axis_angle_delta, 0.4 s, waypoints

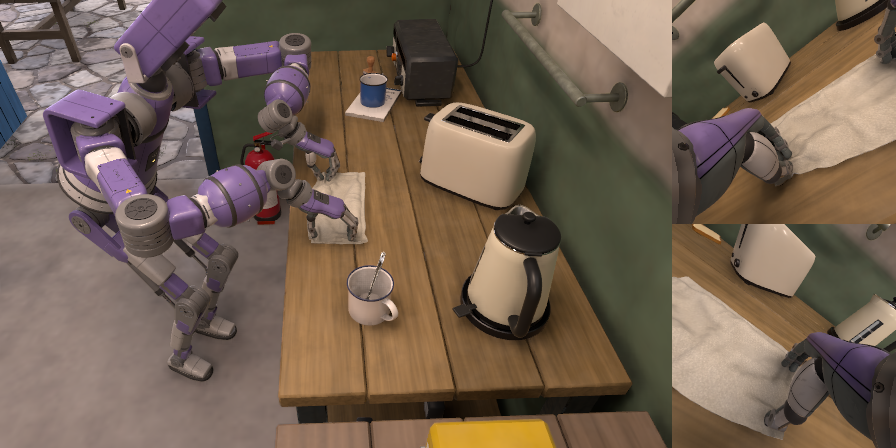R 599 -88 878, 8 3 -100, 93 35 8, 72, tips 15 3 124, 21 90 126, 4 90 126, -13 90 122. L 501 129 875, 8 3 -100, -94 -34 -9, 4, tips 15 -40 123, 21 -59 125, 4 -59 125, -12 -60 122. Camera 905 -933 1691, -25 71 -66, 95 32 -2

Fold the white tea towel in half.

right position: 0.1 -0.1 -0.2; rotation: 0.37 -0.75 -0.55 0.2; gripper: 7.1; thumb: 0.0 0.1 0.0; index: 0.0 0.0 0.0; middle: 0.0 0.0 0.0; ring: 0.0 0.0 0.0
left position: 0.6 0.2 -0.3; rotation: 0.16 0.94 0.30 0.2; gripper: 2.8; thumb: 0.1 1.9 0.2; index: 0.0 -0.7 0.0; middle: 0.0 -0.6 0.0; ring: 0.0 -0.6 0.0
